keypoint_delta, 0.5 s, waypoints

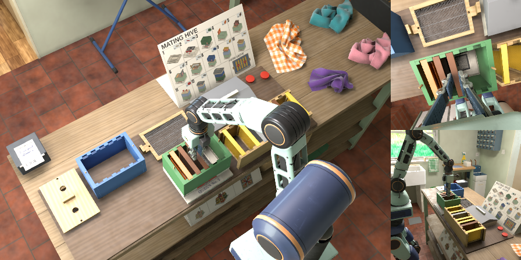R 30 1387 733, 0 100 -1, 82 0 57, 17. Base. Camera 2403, 1 86 51, 100 -2 0

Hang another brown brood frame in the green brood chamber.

R500500500488499491513500508
